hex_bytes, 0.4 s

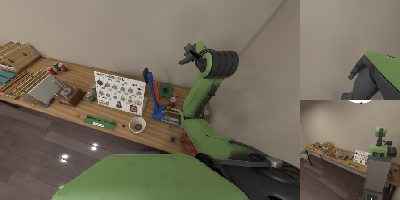R 154 286 407, -35 77 53, 55 -29 79, 21, tips 15 21 124, 15 72 125, 7 43 74, -10 40 66. Base. Head 0 58. Camera 804, 0 85 53, 100 0 0

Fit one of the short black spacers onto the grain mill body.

8137FA809800800800C7A8008008008008008008008008008008008007F58007A3800800
